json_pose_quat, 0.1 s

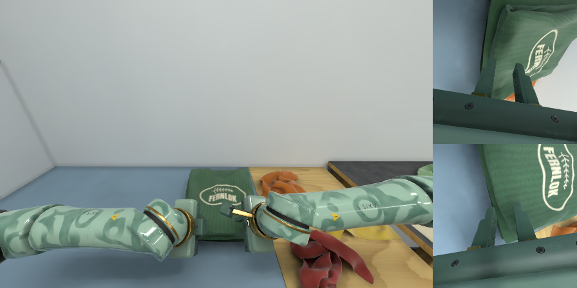R 493 -64 921, 51 27 -82, 85 0 53, 26. L 495 45 924, 60 -25 -76, 79 0 62, 26. Base. Head 0 26. Camera 194 0 1320, 90 0 -43, 0 -100 0
{"right": {"position": [0.493, -0.064, 0.921], "rotation": [0.100, 0.647, 0.701, 0.284], "gripper": 0.026}, "left": {"position": [0.495, 0.045, 0.924], "rotation": [0.311, 0.692, 0.634, 0.146], "gripper": 0.026}, "base": [0.000, 0.000, 0.000], "head": [0.002, 0.449]}

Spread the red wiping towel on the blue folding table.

{"right": {"position": [0.490, -0.067, 0.927], "rotation": [0.098, 0.652, 0.700, 0.274], "gripper": 0.044}, "left": {"position": [0.492, 0.048, 0.930], "rotation": [0.302, 0.695, 0.637, 0.143], "gripper": 0.044}}
